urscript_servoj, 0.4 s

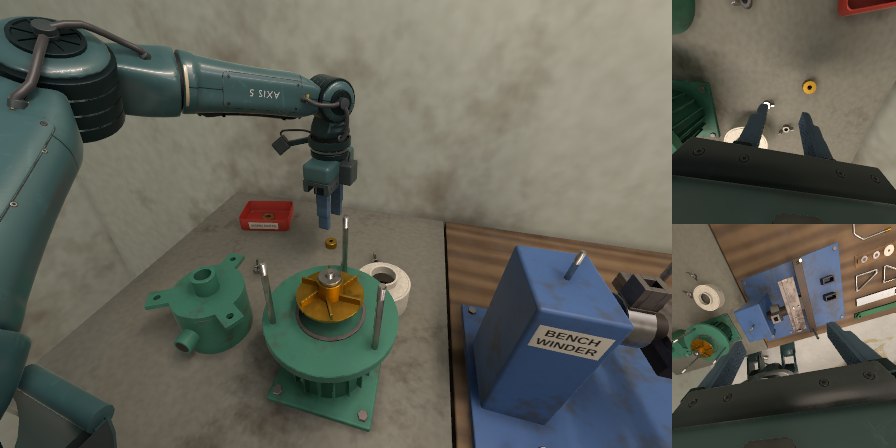R joints 152 29 -123 76 -41 107 -142, 422 -201 381, 0 0 -100, 0 -100 0, 110. L joints 119 30 -125 77 -61 79 -56, 546 211 116, 0 0 -100, 100 -4 0, 43. Torso joints 292. Base. Head 21 34. Camera 112 32 418, 77 30 -57, 36 -93 0
servoj([2.6481, 0.5073, -2.1440, 1.3182, -0.7194, 1.8665, -2.4767]) # right
rq_move(0) # right
servoj([2.0820, 0.5300, -2.1758, 1.3452, -1.0632, 1.3778, -0.9841]) # left
rq_move(155) # left
set_torso([0.292])
set_base([0.000, 0.000, 0.0000])
set_head([0.3692, 0.6010])

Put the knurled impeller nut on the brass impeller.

servoj([2.6490, 0.5084, -2.1440, 1.3201, -0.7189, 1.8663, -2.4760]) # right
servoj([1.8897, 0.4671, -2.1600, 1.1088, -1.1075, 1.3213, -0.8615]) # left
set_base([0.000, 0.000, 0.0002])
